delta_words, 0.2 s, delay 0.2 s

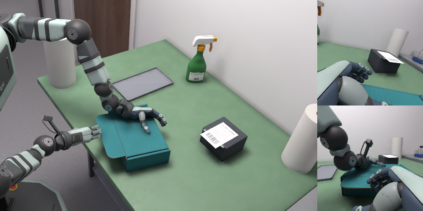R -170 926 884, 14 56 81, 97 -25 0, 50, tips 12 8 104, 17 70 105, 4 71 105, -10 71 102. L 84 937 929, 61 39 -69, -76 4 -64, 71, tips 18 3 104, 18 -81 105, 3 -81 105, -10 -81 102. Base. Camera 1017, 7 66 75, 100 -10 0

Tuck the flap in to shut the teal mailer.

R right 2 down 13 away 3 ccw 1 close 1t500500500i500500500m500500500r499500500 L left 2 down 10 near 2 tipleft 1 close 2t484498499i500500500m500500500r498501500 B500500500
